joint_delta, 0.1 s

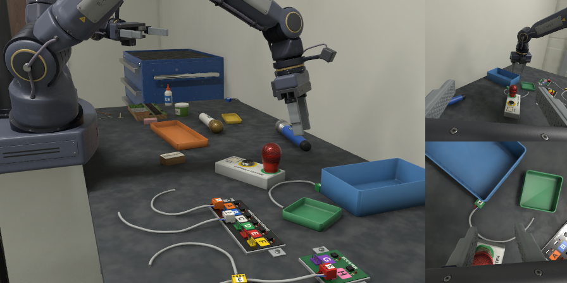R joints 19 44 11 75 134 -53 57, 591 -379 158, 16 -19 -97, -71 -70 2, 50. L joints 10 5 -17 143 91 68 20, 371 132 345, 61 -79 -7, -79 -61 -2, 110. Torso joints 573. Base. Camera 101 -1179 399, 32 90 -28, 94 -33 -1

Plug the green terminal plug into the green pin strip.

R452558451431498465660500 L500500500500499500500500 B500500500
